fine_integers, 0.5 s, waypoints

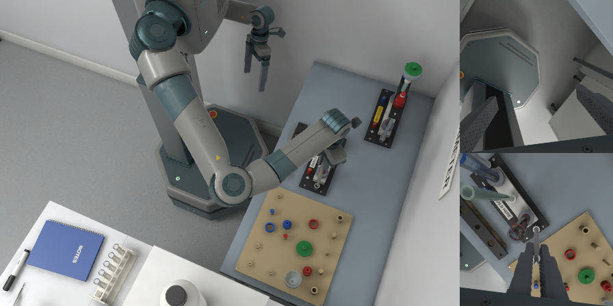R 579 -194 967, 0 0 -100, 71 -70 0, 10. L 200 116 837, 3 -39 -92, 71 -64 29, 128. Base. Camera 635 -850 2309, -24 38 -89, 91 41 -6
57896,-19443,96662,28962,12143,41,1049,19960,11633,83699,25454,10640,-1731,12800,0,0,0

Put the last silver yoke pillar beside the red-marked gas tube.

57808,-19569,95113,28961,12142,41,0,19962,11648,83698,25449,10639,-1733,12800,1,-6,2
